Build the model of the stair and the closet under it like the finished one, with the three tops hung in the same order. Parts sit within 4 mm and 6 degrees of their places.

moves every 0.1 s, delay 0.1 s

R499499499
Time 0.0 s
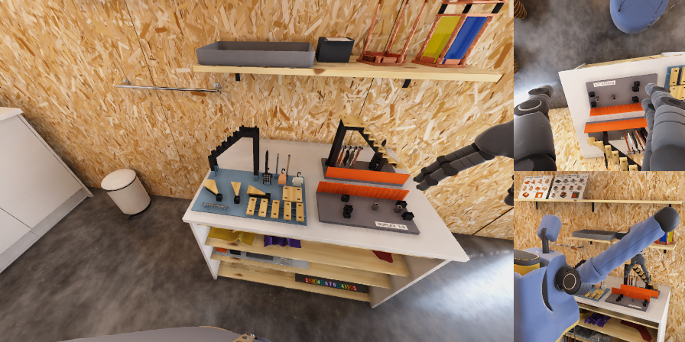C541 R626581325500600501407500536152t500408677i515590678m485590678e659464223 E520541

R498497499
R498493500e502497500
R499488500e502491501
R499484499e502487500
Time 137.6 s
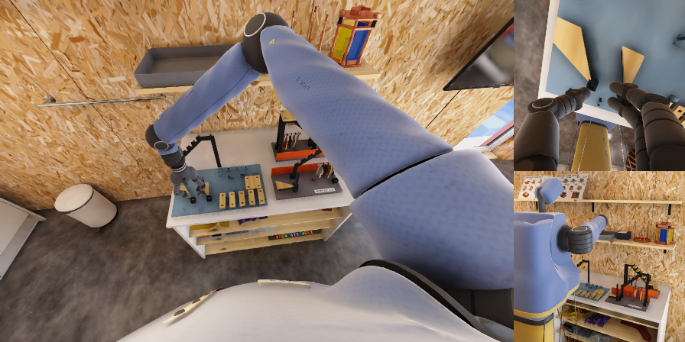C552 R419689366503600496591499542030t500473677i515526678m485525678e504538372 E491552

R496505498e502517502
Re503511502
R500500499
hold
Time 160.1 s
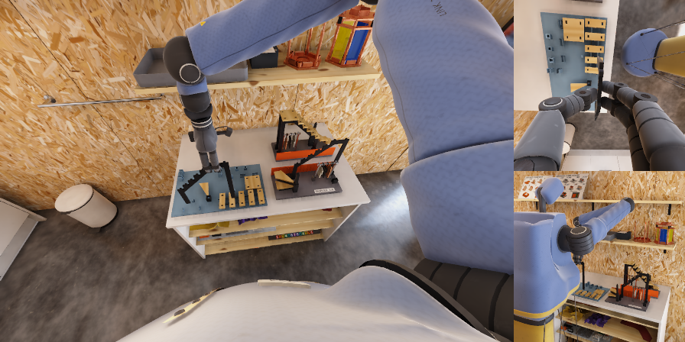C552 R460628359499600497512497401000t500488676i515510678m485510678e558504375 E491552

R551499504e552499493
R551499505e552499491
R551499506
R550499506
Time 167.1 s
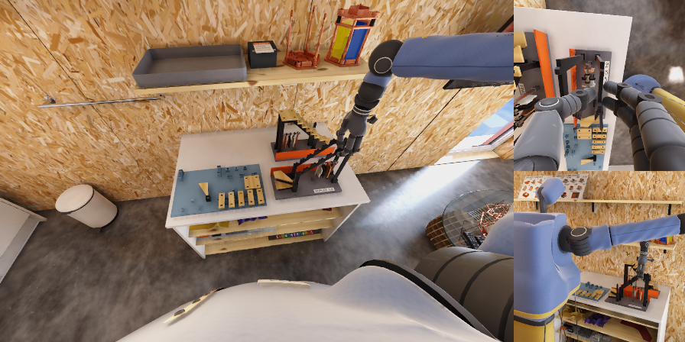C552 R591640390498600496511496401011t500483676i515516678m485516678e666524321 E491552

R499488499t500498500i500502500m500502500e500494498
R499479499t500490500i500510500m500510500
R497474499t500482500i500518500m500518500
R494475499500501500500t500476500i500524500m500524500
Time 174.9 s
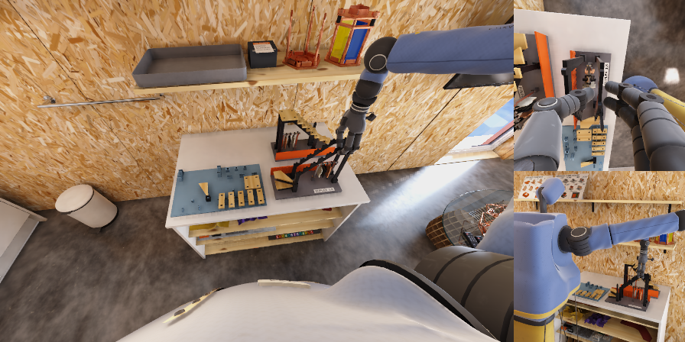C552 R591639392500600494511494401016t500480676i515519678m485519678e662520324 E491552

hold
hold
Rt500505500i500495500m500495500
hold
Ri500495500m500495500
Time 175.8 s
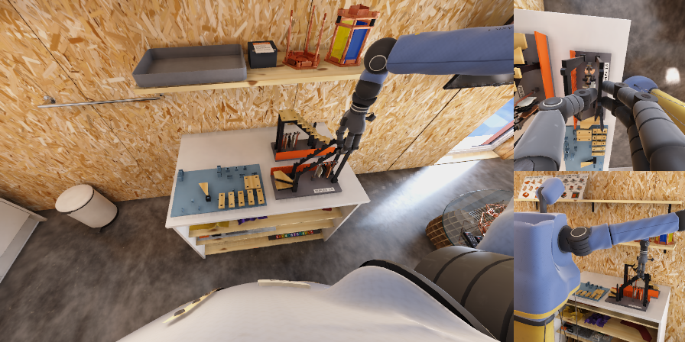C552 R591640392500600494511494401003t500486677i515511679m485512679e662520324 E491552

R499499499t500513494i500490495m500491495
Rt500521489i500485492m500485492
Rt500522489i500483492m500484493
Rt500522489m500484493
Ri500483492
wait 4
R499497499
hold
hold
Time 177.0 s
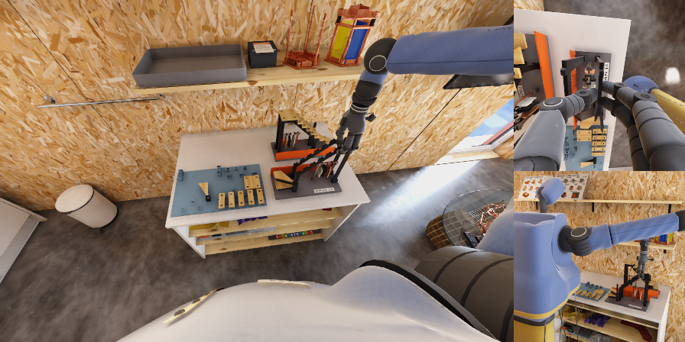C552 R591640392500600494511494401000t500488676i515510678m485511677e662520324 E491552

R499497497
R499497496501500500500
R500498496
R500498496501500500500
R499498497
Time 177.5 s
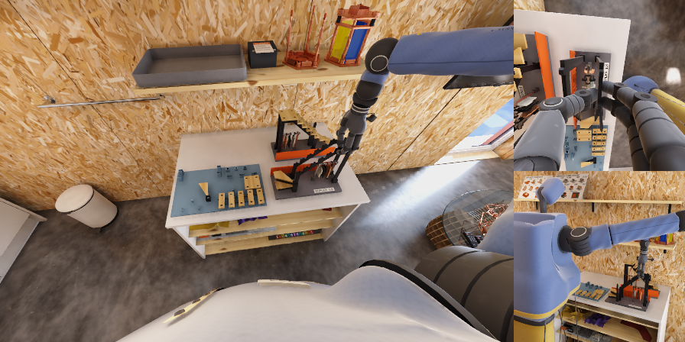C552 R591640391500600494511494401000t500488676i515510678m485511677e663521323 E491552

R499498497501500500500
hold
hold
hold
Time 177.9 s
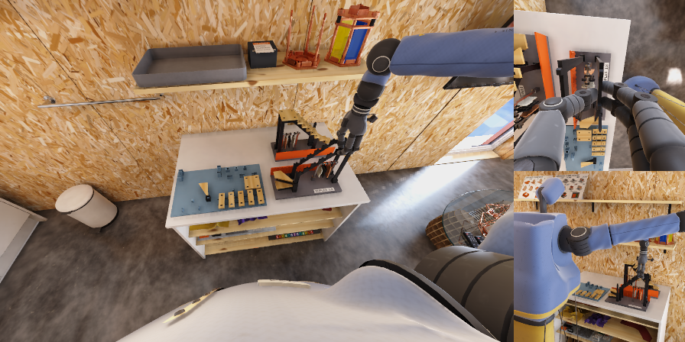C552 R591639390500600496511496401000t500488676i515510678m485511677e664521322 E491552

Rt500511495i500491496m500492497
Rt500499500i500499500m500499500
Rt500499500i500501500m500501500
Rt500498500i500503500m500503500
Rt500497500i500504500m500504500
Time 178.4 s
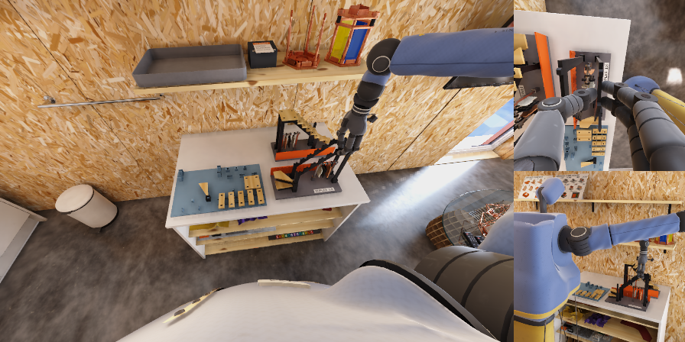C552 R591639390500600496511496401004t500486676i515512678m485512678e664521322 E491552

hold
Ri500503500
Rm500501500
Rt500499500m500501500
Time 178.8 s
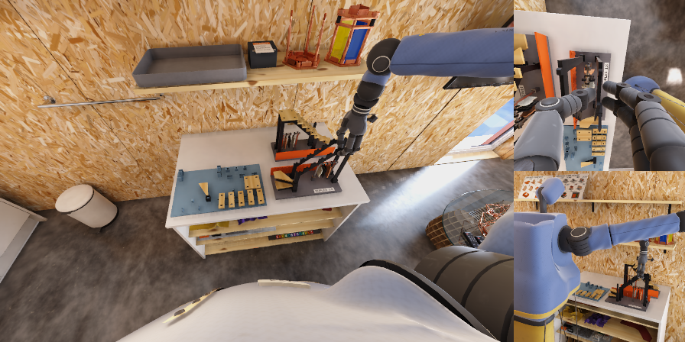C552 R591639390500600496511496401010t500483676i515516678m485515678e664521322 E491552

Ri500501500m500501500
hold
hold
hold
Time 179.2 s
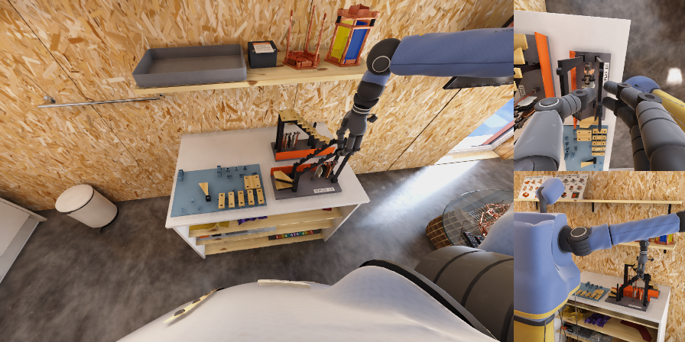C552 R591639390500600496511496401012t500482676i515517678m485516678e664521322 E491552

hold
R499489498t500494500i500506500m500506500
R499479498t500486500i500514500m500514500
R497474499t500478500i500521500m500522500
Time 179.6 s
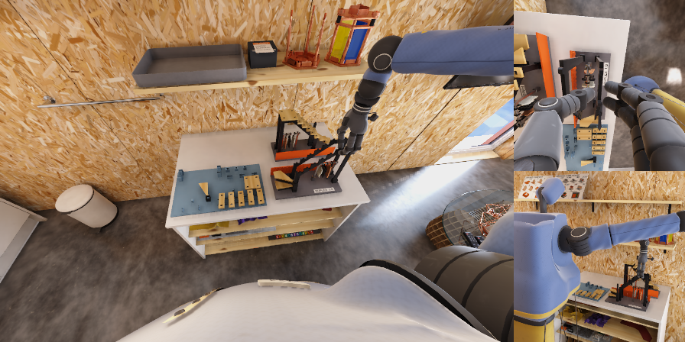C552 R591637390500600496511496401018t500479677i515519678m485519678e664521321 E491552

R494475499500501500500t500475500i500526500m500526500e499490498
R487481499500502500500t500474500i500527500m500527500
R479489499500504500500t500480500i500521500m500521500
R468500499500507500500
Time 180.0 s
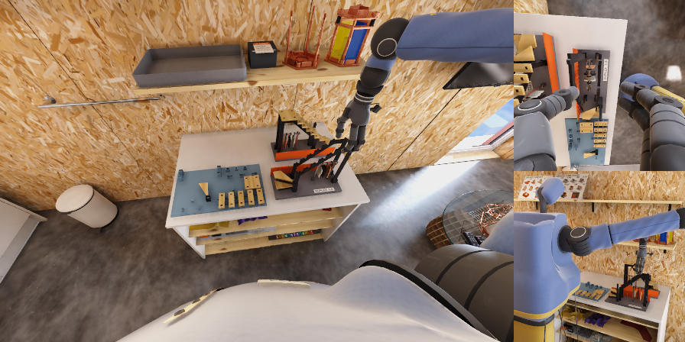C552 R587628390499600496509496400078t500449677i515549679m485549678e663516321 E491552

R459508499500512500500
R455515499500517500500e475500529
R454520499501520500500e475503529
R454523499501522500500e476509529
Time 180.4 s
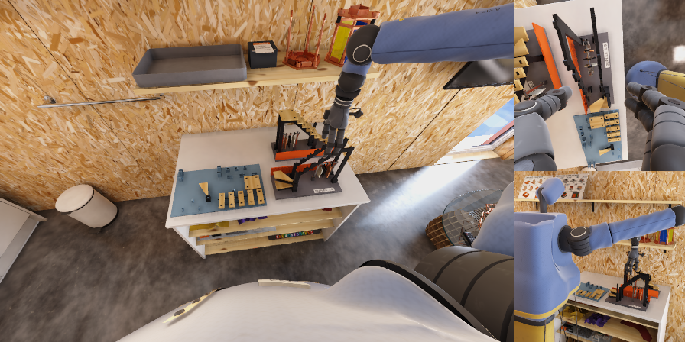C552 R569633391499600496487496401094t500441677i515557679m485557678e655515332 E491552

R455524498501522501500e475512528
R456525499501522501500e475514527
R456526499501523501500e472516528
R457528499501523501500e472518527
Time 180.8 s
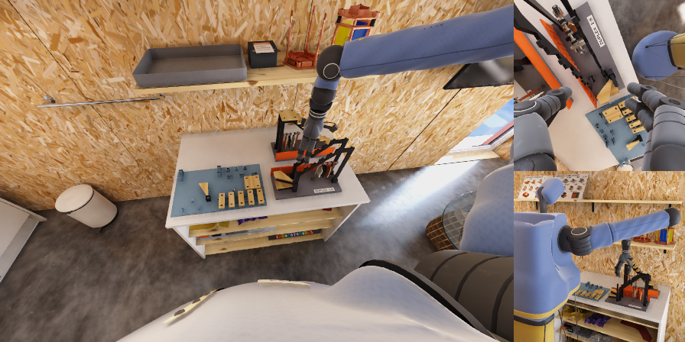C552 R550644391498600497455497411094t500441677i515557679m485558678e642518345 E491552

R457528499501522501500e471520526
R458528499501522501500e470522525
R458529499501522500500e468523525
R458530499500522500500e467525524
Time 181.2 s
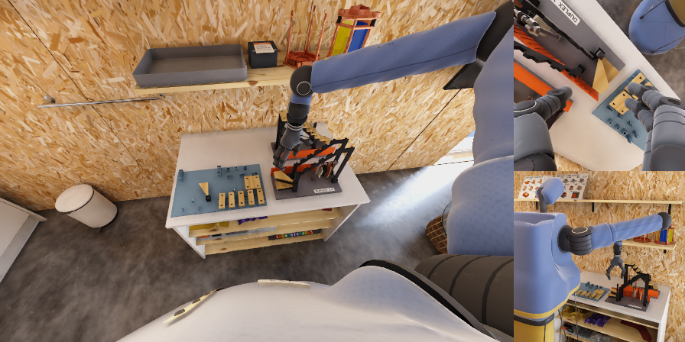C552 R531658391497600498427497432094t500441677i515557679m485558678e627526358 E491552

R459530499501522501500e467526521
R460530499501522500500
R460531498501522500500
R460531499501521501500
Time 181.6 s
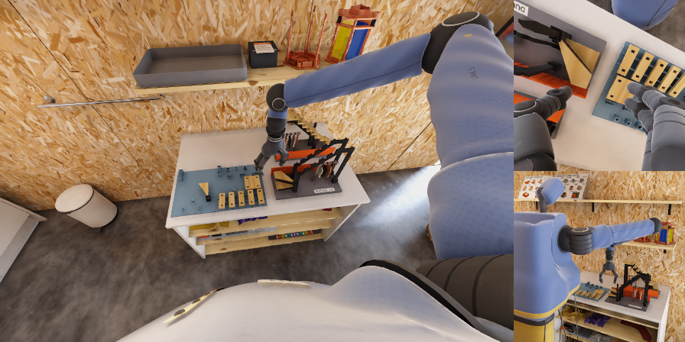C552 R513672391498600499408498460094t500441677i515557679m485558678e611536369 E491552

R461532499501519501500e466529514
R465532499501515500500
R469530499501510500500
R479524499501505500500
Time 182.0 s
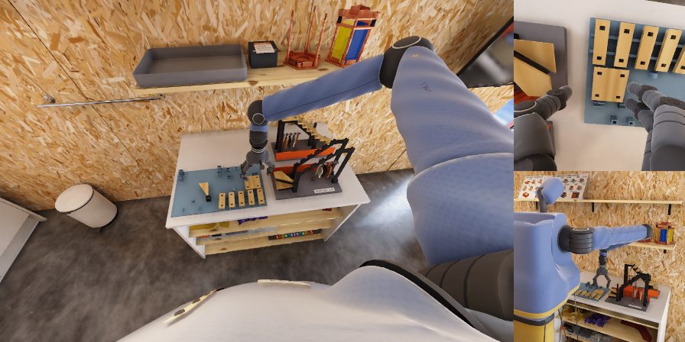C552 R497687391498600500401498486094t500441677i515557679m485558678e594549376 E491552

R487518499
R493511499
R497506499
hold
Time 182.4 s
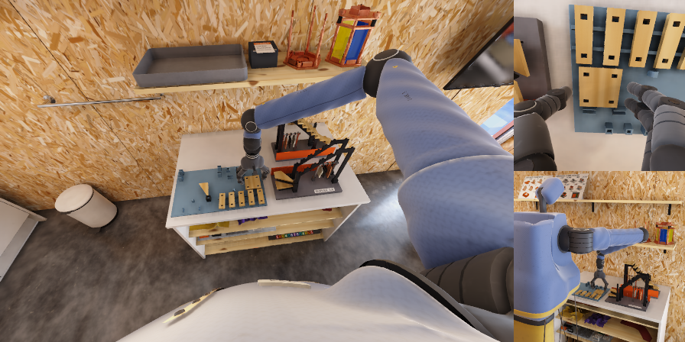C552 R492694392498600501401498489094t500441677i515557679m485558678e587556378 E491552

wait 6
R499499499
hold
R500500499
hold
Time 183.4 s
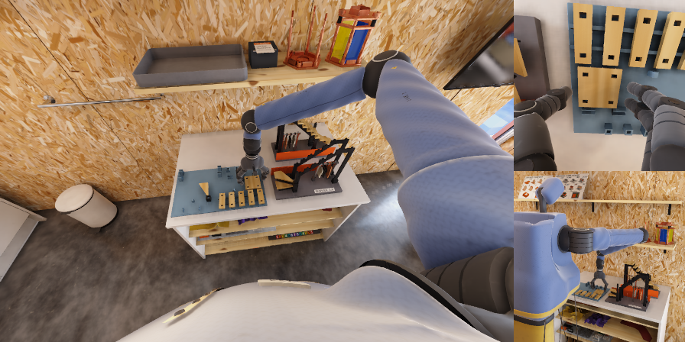C552 R492695392498600501401498488094t500441677i515557679m485558678e587557378 E491552

hold
R499498499
R499499499
R499505499500501500500
R500511500
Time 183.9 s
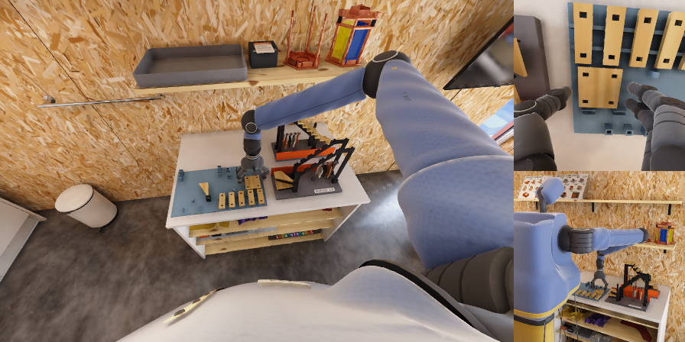C552 R492696392498600501401498489094t500441677i515557679m485558678e587557378 E491552

R500512500e499506500
R499509499
R499505499
R499502499
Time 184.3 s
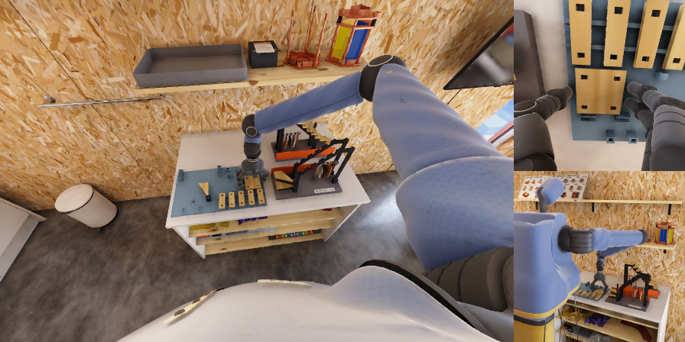C552 R492701392498600501401498489094t500441677i515557679m485558678e586560378 E491552

R499500499
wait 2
Rt500504500i500497500m500496500
Rt500505500i500496500m500495500
hold
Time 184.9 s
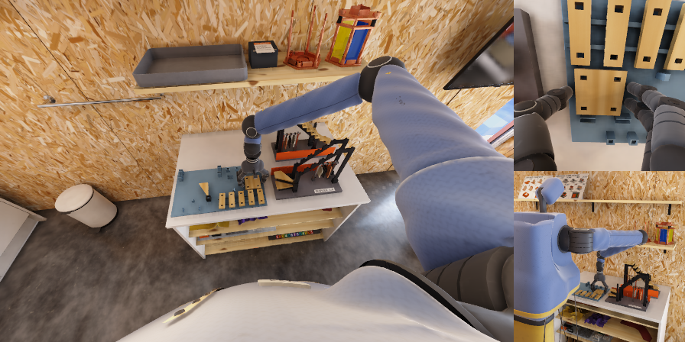C552 R492701392498600501401498489091t500443677i515556679m485556678e586560378 E491552

R500499499t500504500i500496500m500495500
Rt500504500i500496500m500495500
Rt500504500i500496500m500495500
Rt500499500i500496500m500500499
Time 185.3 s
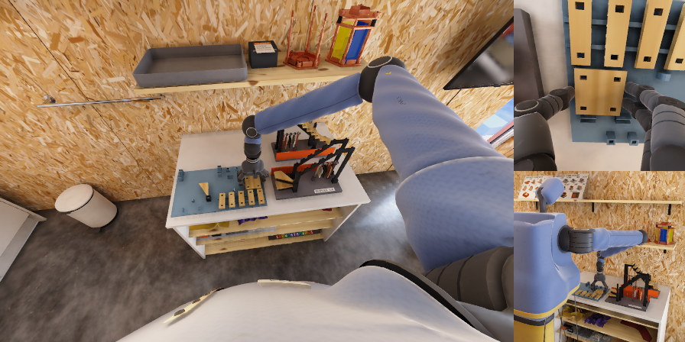C552 R492701392498600501401498489082t500447677i515552679m485551678e586560378 E491552

Rt500499500i500495500m500501500
Rt500504500i500498500m500497500
Rt500515499i500492499m500489500
Rt500525496i500485498m500482498
Rt500527495i500482497m500482497
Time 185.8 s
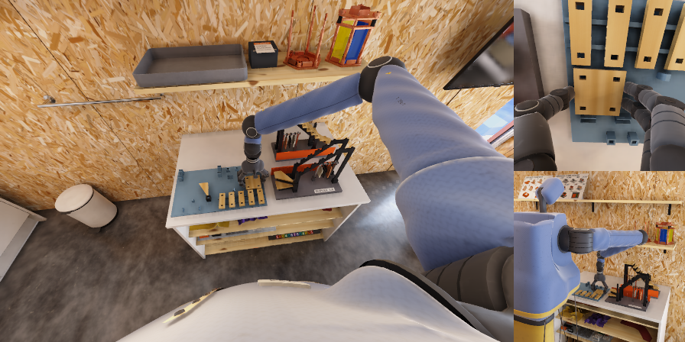C552 R492701392498600501401498489079t500448677i515549678m485549678e586560378 E491552

Rt500527495i500481497m500481497
Rm500480497
hold
hold
R500487499
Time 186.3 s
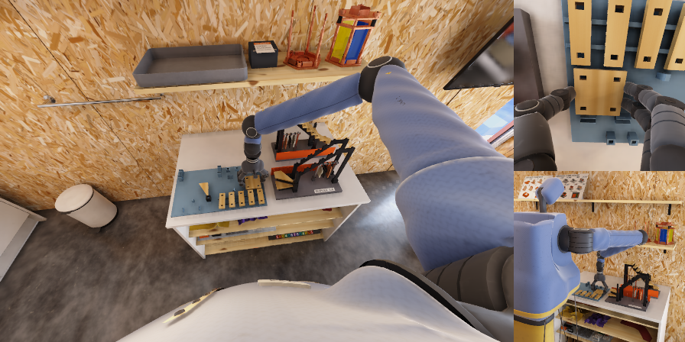C552 R492701392498600501401498489077t500449676i515549678m485549678e586560378 E491552

R503475499
R510464500
R518457500e523473495
R524455501e529469492
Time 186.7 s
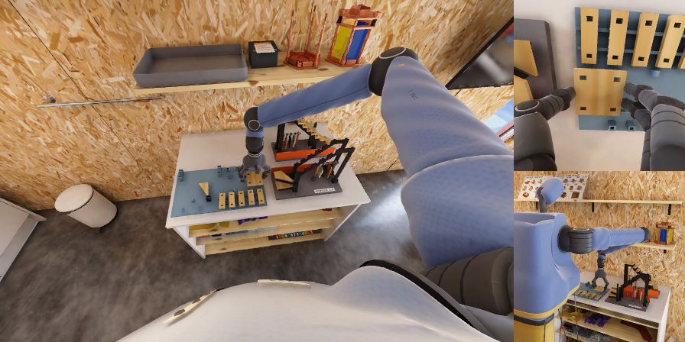C552 R496690392497600501401498489077t500449676i515549678m485549678e590555377 E491552

R528457501e533473489
R531458502499500500500e536474486
R533461502e534476485
R535462502e536477483
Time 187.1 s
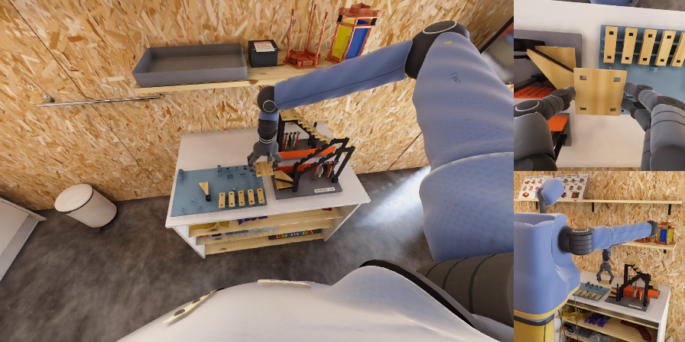C552 R508670393496600501401497489077t500449676i515549678m485549678e605541372 E491552

R536464501e536479481
R538465501e535480479
R539466502
R540468502
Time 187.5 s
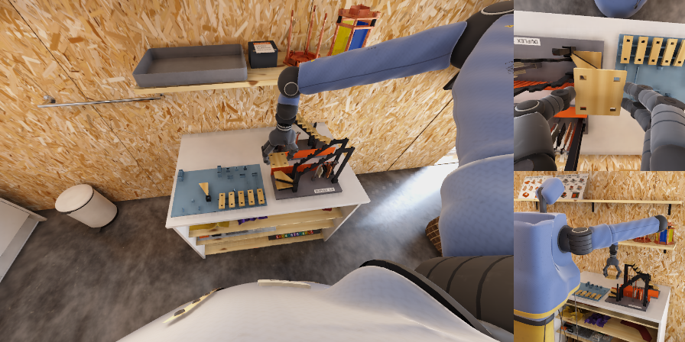C552 R525655394496600501401497489077t500449676i515549678m485549678e621531363 E491552

R541470502
R541471503e533488474
R543472502e532489473
R544474502e531491472
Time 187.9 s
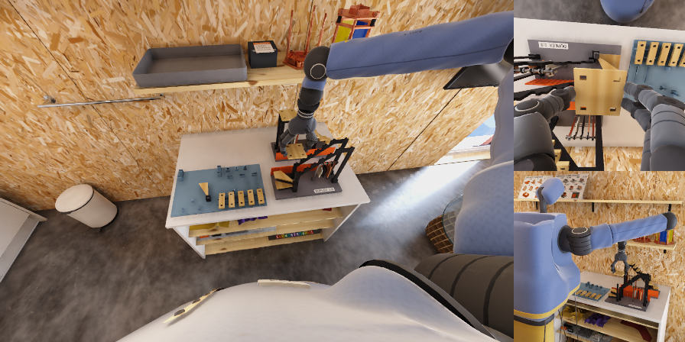C552 R544643395496600501401496489077t500449676i515549678m485549678e637525351 E491552

R545476502
R546478503
R547480503
R547483503e527501471
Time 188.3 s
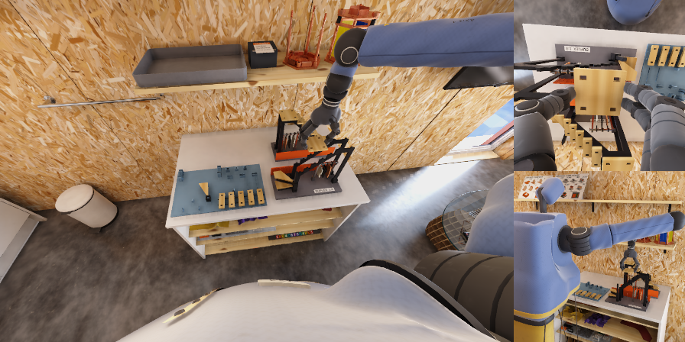C552 R564633396496600501401496489077t500449676i515549678m485549678e651522338 E491552

R547487502e524499472
R545492502e518493475
R541497502e516497478
R530502501e512504485
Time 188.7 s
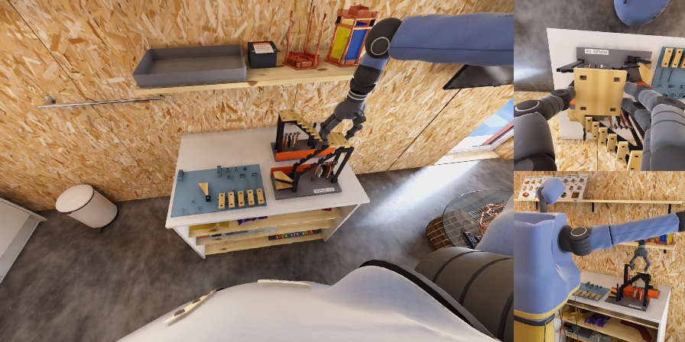C552 R585629398496600500401496489077t500449676i515549678m485549678e662521325 E491552

R519506500500500499500
R510507499
R503505499
hold
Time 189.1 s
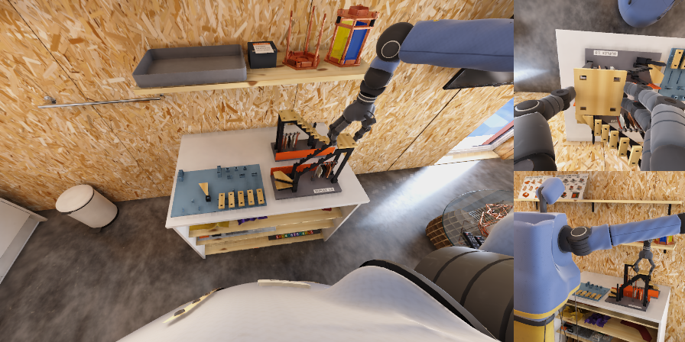C552 R593632398497600500401497489077t500449676i515549678m485549678e666523320 E491552

hold
hold
hold
hold
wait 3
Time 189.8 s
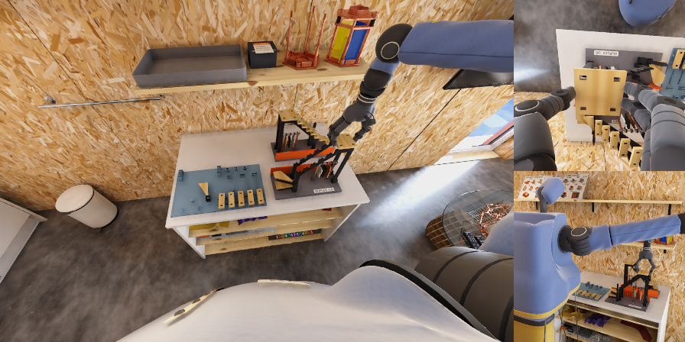C552 R593632398497600500401497489077t500449676i515549678m485549678e666523320 E491552

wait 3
R498499498
R498501498
R498502499
R499503499
R499504499
